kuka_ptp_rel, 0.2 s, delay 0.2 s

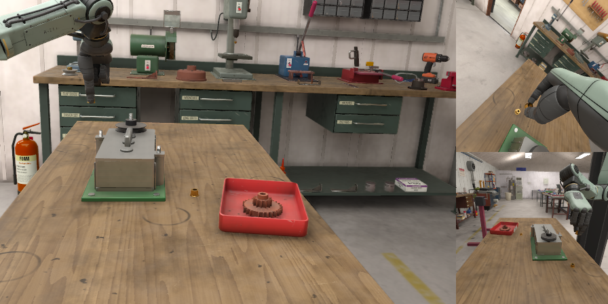R joints 40 9 102 32 -92 -56, 518 -217 163, 0 0 -100, 93 37 0, 2, tips 19 42 149, 21 72 150, 8 54 76, -13 52 67. Torso joints 834. Base. Camera -639 -775 364, 95 15 -26, 17 -98 6

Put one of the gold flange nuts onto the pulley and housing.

PTP_REL {A1 3.90, A2 4.52, A3 -6.74, A4 2.26, A5 -4.43, A6 -10.19}
GRIP(0.0)
